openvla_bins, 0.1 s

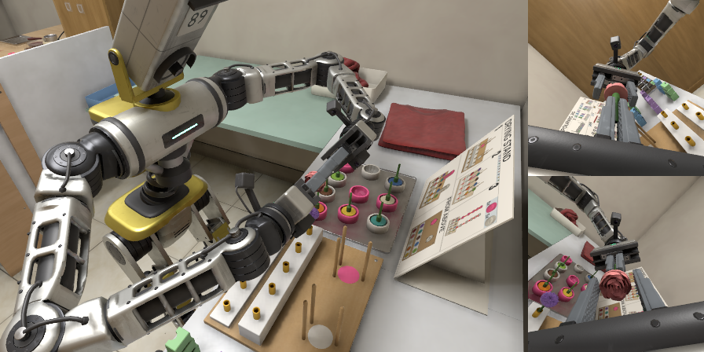R 95 9 638, 59 -50 63, 42 -48 -77, 48. L 119 -12 665, -59 51 -63, -42 47 77, 5. Base. Camera 1489, -4 -80 -60

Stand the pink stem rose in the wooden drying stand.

128 128 128 128 128 128 70 128 128 128 128 128 128 13 128 128 128
